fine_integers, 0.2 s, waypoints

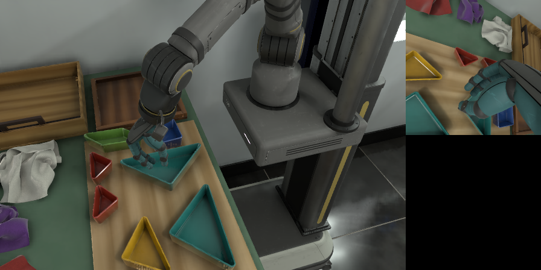R 431 248 971, -29 18 -94, 77 -53 -34, 18, tips 13 24 105, 20 55 106, 5 55 105. Base. Camera 473 723 1486, -20 -70 -69, -96 28 0
43101,24755,97115,-25008,-13201,2492,1794,1294,2405,10464,1968,5456,10568,524,5462,10543,0,0,0

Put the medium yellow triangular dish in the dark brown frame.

47084,27921,92341,-24987,-13208,2349,1814,1303,2380,10468,1979,5442,10587,523,5438,10558,12,-17,-1
